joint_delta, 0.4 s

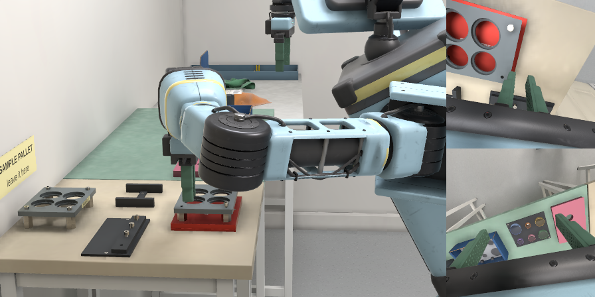R joints 25 120 28 110 126 -99 31, 375 -398 247, 0 0 -100, 0 100 0, 110. L joints 125 44 -85 110 98 -97 75, 473 193 83, 0 -1 -100, -13 99 -1, 18. Torso joints 385. Base. Camera 127 1398 511, 22 -94 -26, -98 -22 -2

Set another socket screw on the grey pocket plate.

R499500500500500501500500 L499482472302468504311500
